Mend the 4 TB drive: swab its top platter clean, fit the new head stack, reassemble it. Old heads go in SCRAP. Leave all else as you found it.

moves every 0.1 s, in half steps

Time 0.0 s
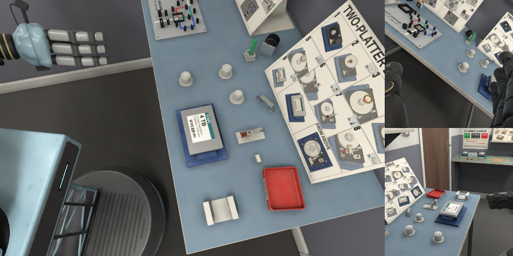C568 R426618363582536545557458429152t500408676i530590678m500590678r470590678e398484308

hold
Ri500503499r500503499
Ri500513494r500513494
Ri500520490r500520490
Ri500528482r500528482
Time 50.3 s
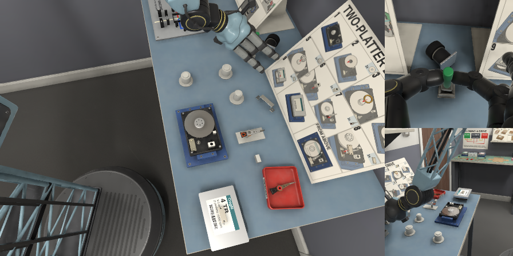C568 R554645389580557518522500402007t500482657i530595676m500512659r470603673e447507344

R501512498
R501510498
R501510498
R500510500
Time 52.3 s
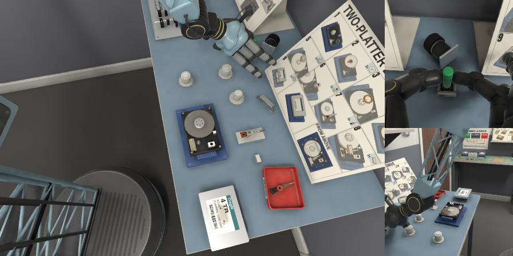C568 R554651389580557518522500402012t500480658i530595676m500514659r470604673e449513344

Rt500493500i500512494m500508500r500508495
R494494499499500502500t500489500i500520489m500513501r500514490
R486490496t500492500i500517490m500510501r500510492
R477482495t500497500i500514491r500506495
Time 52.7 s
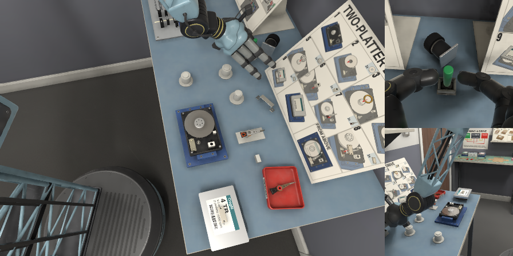C568 R553650389580557518522500402031t500471658i530612667m500525660r470614666e448511344

R469474493i500511492r500505496e479468503
R460464485i500509493r500507494e473452502
R455456474r500507495e476442497
R466464444500502504500i500502498r500505496e496438483
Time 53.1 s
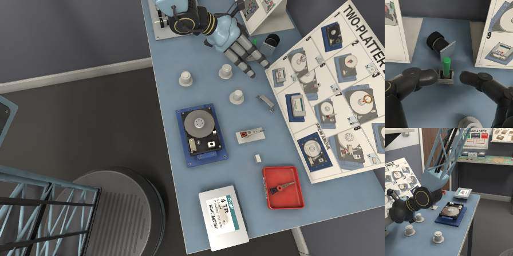C568 R545643386580557519522500403032t500471658i530624658m500527660r470615665e444502344

R484478412499504506500r500505496e520444472
R498492393497504508500i500501499r500506494e539450463
R503498389498504511500i500503497r500506494e547456458
R504500387498504511500e552462454
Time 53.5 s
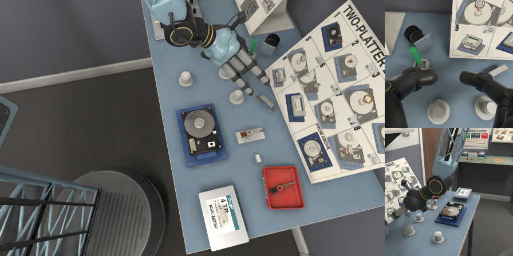C568 R543640365577562516520500402032t500471658i530622659m500527660r470621660e450491337

R506500388499504509500i500503497e554466451
R506500388497504508500i500503497e555468449
R506502388496504510500e554470447
R505500390498504511500e553472445
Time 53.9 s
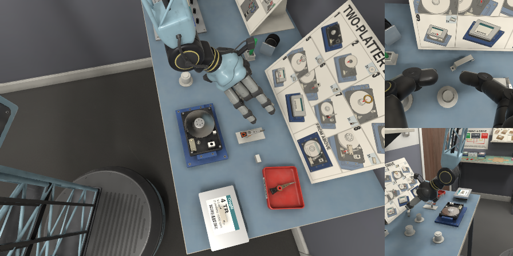C568 R544641342574566513518500402032t500471658i530622659m500527660r470624657e462484327

R503504389499504509500
R500510390499502506500
R497516395500502504500e558498444
R492520410e548506457
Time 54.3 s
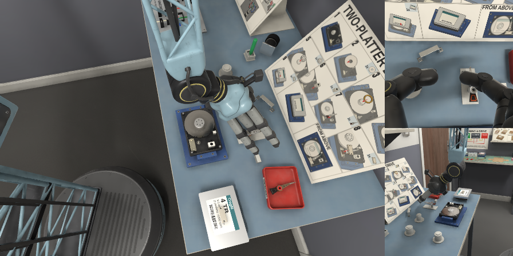C568 R545643319571570511516500401032t500471658i530622659m500527660r470624657e474481315

R490520428e539512468
R492516448499500502500e525512478
R496510465e516508486
hold
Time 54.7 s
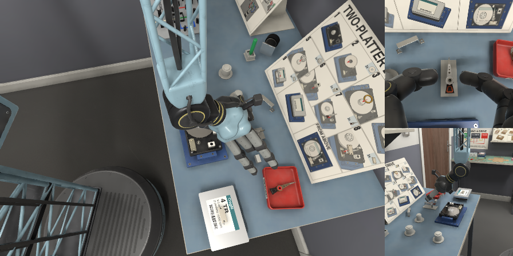C568 R543646307570571511516500401032t500471658i530622659m500527660r470624657e480483310

R499502494
hold
hold
R500512500t500502500i500502498m500498500
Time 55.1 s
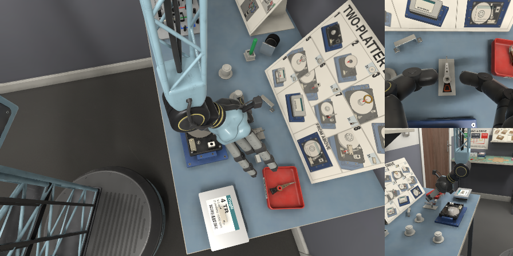C568 R543646307570571511516500401032t500471658i530622659m500527660r470624657e480484309

R500526500500502500500t500505500m500495500
R500534500
R501528498t500504500i500503497m500496500
R499522497t500502499i500502498m500495498r500499501
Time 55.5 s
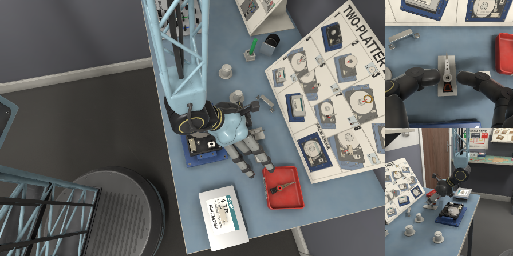C568 R543652307570571510515500401023t500475658i530621660m500522660r470624657e482489311

R500516500t500499500i500504497m500499500r500501500
R500510500m500499500
R498506499t500502499i500502498m500495498r500496503
R498504499t500501500i500502498m500501500r500499501
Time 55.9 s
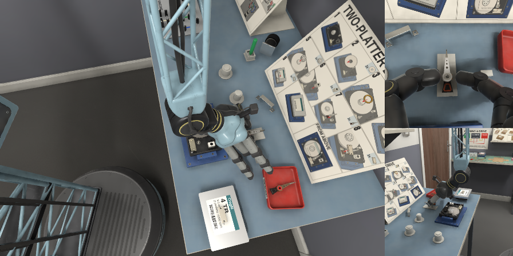C568 R543655307570571510515500401021t500475658i530624658m500519659r470625657e483492311

R500502500
Rr500505496
Rr500503497
Rt500502500m500499501r500501499
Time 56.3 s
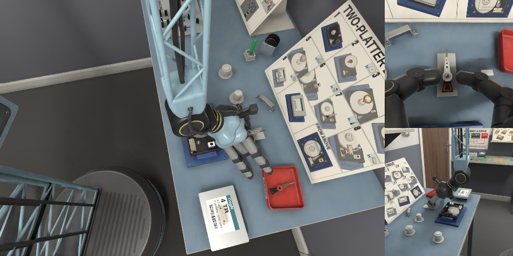C568 R543655307570571510515500401021t500476658i530625657m500521659r470624657e483492311

Rt500505500m500496501
Rt500505500
Rt500505500m500495500
Rm500495500
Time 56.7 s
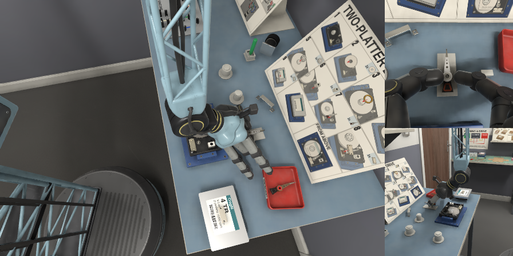C568 R543655307570571510515500401013t500481658i530625657m500517660r470625657e483492311

Rt500503500m500495500
Rt500498500m500495500
Rt500499499m500499499
Rt500501499i500498502m500497498r500498502
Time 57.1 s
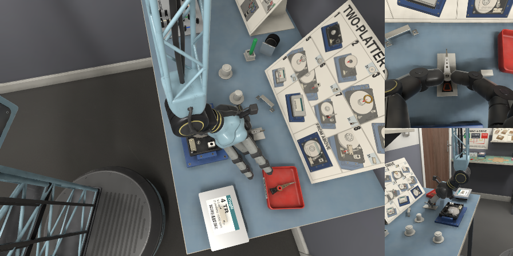C568 R543655307570571510515500401009t500481658i530625657m500513660r470625657e483492311

Rt500503498i500493506m500496497r500495504
Rr500493506
R500496500t500505498i500492506m500495497r500493506
R500494500i500492506m500494497r500492506
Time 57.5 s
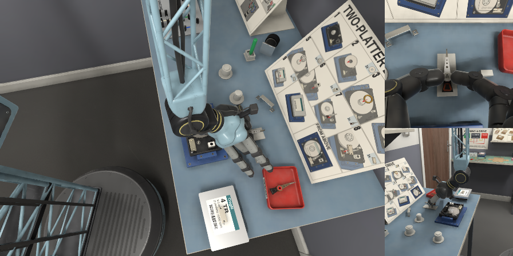C568 R543655307570571510515500401009t500481658i530617663m500513660r470618663e483492311

R500490500t500503499i500492506m500496499r500492506
R498486499i500492505m500497499r500495503e490488505
R498482499i500494504r500496503e488480504
R500476500r500497502
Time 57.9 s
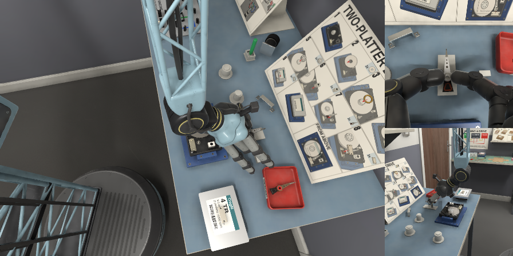C568 R543652307570571510515500401008t500481658i530608669m500513660r470611668e482489311

R501466498i500498501r500497502
R492460497r500499500
R460464492500494500500
R426472487500488500500i500501500r500499500e485472498
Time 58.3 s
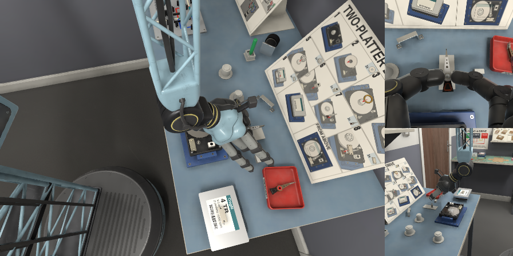C568 R538644306570571512517500402008t500481658i530606670m500513660r470609669e479482309

R401484481500486500500m500496498r500498501e487486506
R392494480500484500500i500498501m500495497r500496502e490502513
R389500481500484500500t500504498r500495503e494514517
R395502480500484500500i500496502m500494496r500493504e495522520
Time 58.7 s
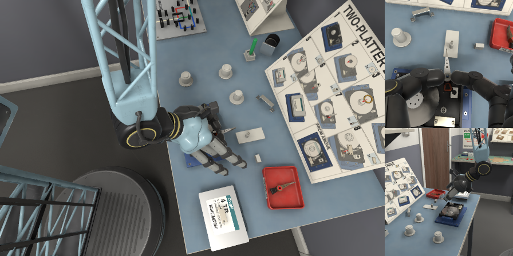C568 R515643302568571520528500404008t500481658i530605671m500513660r470604671e477481311

R413504481500488500500t500505498i500493503m500493496r500493504e497526520
R436510489502490501500i500492504m500492496r500493504e502528515
R465516495i500493504r500494503e505532510
R485520498t500505497i500496502e506528509
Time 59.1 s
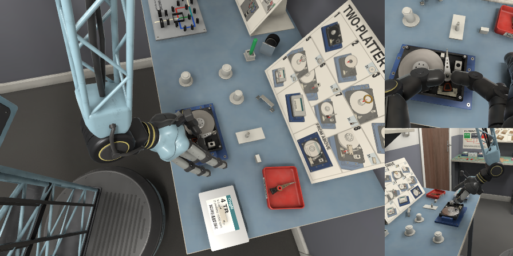C568 R504645299566571524534500406008t500481658i530597675m500513660r470597676e477486315

R496514500t500504498i500497501m500495497
Rt500502498i500502499m500497498r500502499
Ri500507497r500506497
Ri500509496r500508496
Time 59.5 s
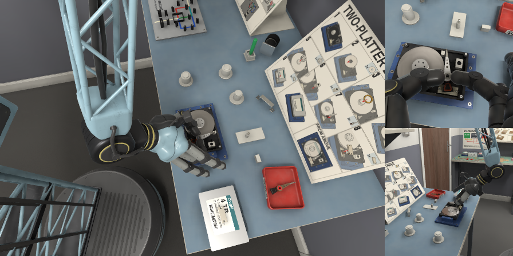C568 R504646299566571524534500406008t500481658i530600674m500513660r470599674e477488315

Ri500507496r500508496
R499504497503498499500
R499508497506498501500i500503498r500504498
R499510497505498503500t500503499m500496498
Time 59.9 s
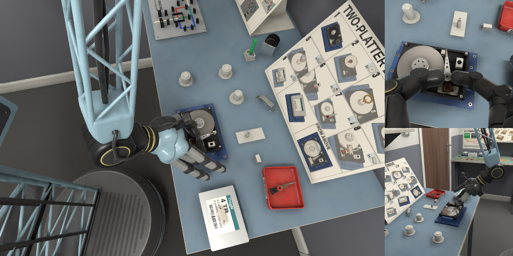C568 R504647299566571526534503406008t500481658i530605671m500513660r470606671e479490314

R501510498503498502500i500502499m500497498
R498510499
R500512500
R500512500
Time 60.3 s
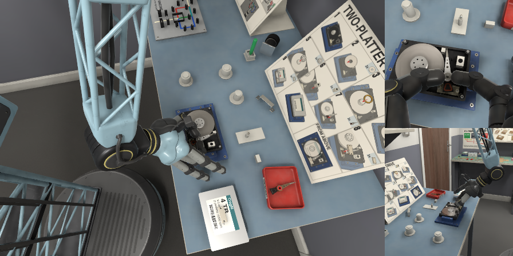C568 R504650299565571527535504406008t500482658i530607670m500513660r470607670e481492314

R501510498
R501510498
R500510500
R498510499
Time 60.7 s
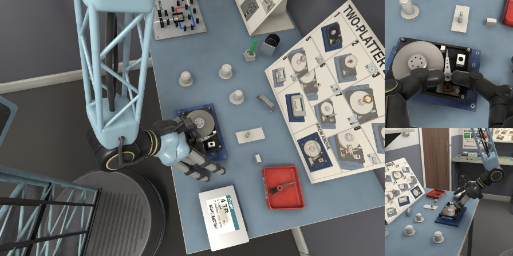C568 R504652299565571527535504406008t500482658i530607670m500513660r470607670e482495314

R500510500
Re497510505
R500502500
hold
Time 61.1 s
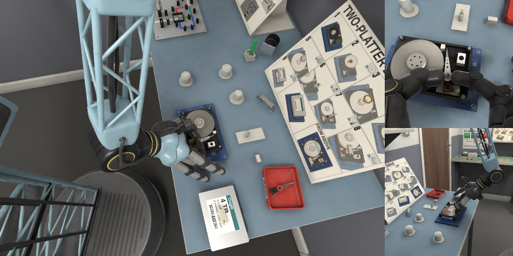C568 R504653299565571527535504407008t500482658i530607670m500513660r470607670e482497315

hold
Rt500501499m500498499
R501500498501500498500t500501500m500499500
Rt500499500m500501500
R500500500500500500500
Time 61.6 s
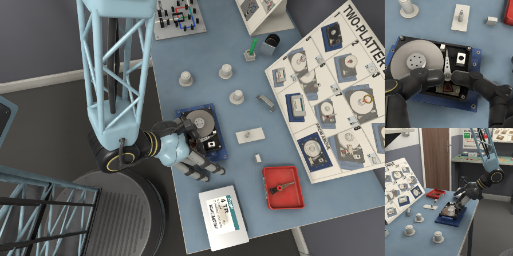C568 R504653299565570528535504407009t500481658i530607670m500514660r470607670e482497315

Rt500498500m500502500
R500498500t500498500m500502500
R500492500t500495500i500507496m500506500r500507496
R501482498t500492500i500512492m500509500r500512492
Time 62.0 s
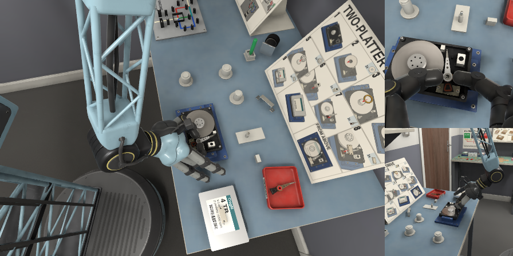C568 R504652299565571528535504407016t500478658i530611668m500518660r470611668e482496314

R499474497t500490500i500513490m500512500r500512491
R501468494t500488501i500510492m500512500
R507462474499502502500t500491500i500507494m500510500r500505496e498456480
R515460448497506501500r500505496e506462468
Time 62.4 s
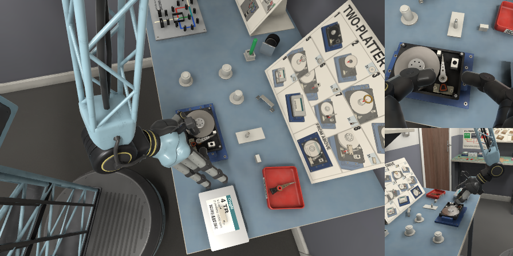C568 R505645296565571526534503406041t500467658i530622659m500531660r470618663e481489312

R523474420498508499500i500503498e527484456
R530492399498510499500r500505496e544508447
R534500392498510499500e552518443
R531502392498510499500r500503497e551520440
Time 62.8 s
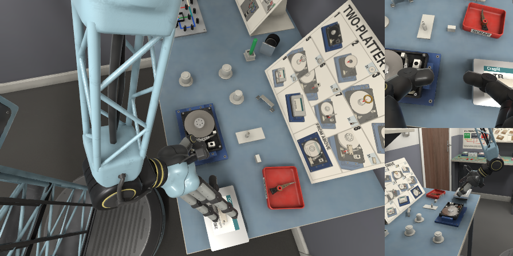C568 R511643275567571521528502404044t500465658i530625657m500533660r470622659e489488301

R531502392498508499500e549520436
R532504395497508498500r500503497e546520437
R528504405e540518443
R522506422498504499500r500504496e533518450
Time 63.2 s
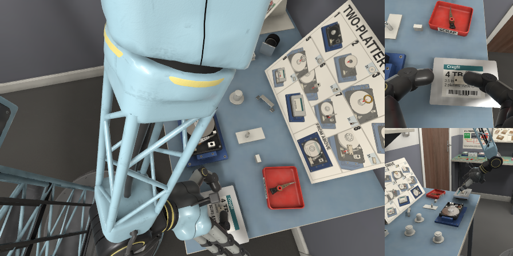C568 R518644254569571517524500403045t500465658i530625657m500533660r470622660e499492288

R515506446500502500500e524512461
R512504465
R506502483r500504496
hold
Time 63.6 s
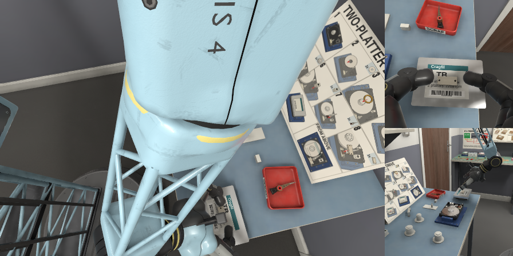C568 R520645247569571517523500403045t500465658i530625657m500533660r470622659e503494281

hold
hold
R500514500
R500530500
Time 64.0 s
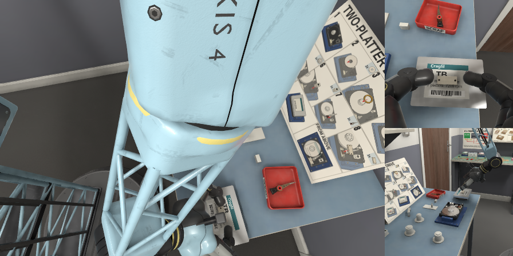C568 R520647247569571516523500403045t500465658i530625657m500533660r470622659e503495282

R500536500e510542506
R500532500
R499524502
R500518500
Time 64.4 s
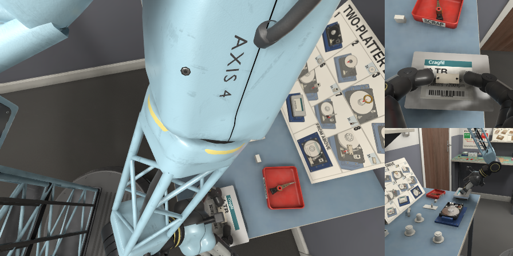C568 R520653248569571516523500403045t500465658i530625657m500533660r470622659e505503282

R498512499
R500506500
R500502500
hold
hold
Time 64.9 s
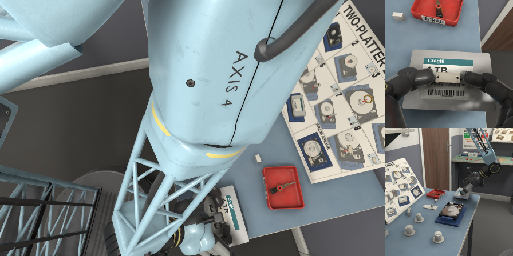C568 R520654248569571516523500403045t500465658i530625657m500533660r470622659e506505282

hold
Rt500501500m500497500r500503497
Rt500503500m500495500
Rt500504500
Rt500506500m500495500
Rt500505500m500495500
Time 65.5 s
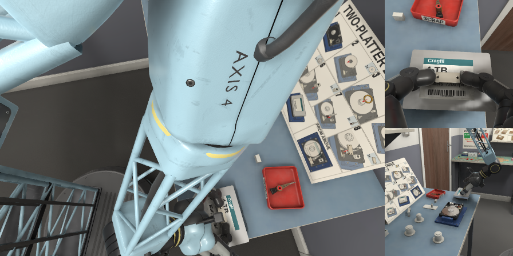C568 R520654248569571516523500403036t500468658i530625657m500528660r470621660e506505282

Rt500504500m500495500
Rt500503500m500495500
Rt500500499m500497499r500503497
Rt500503498i500496503m500493497r500500499
Rt500506496i500493506m500489494r500496503
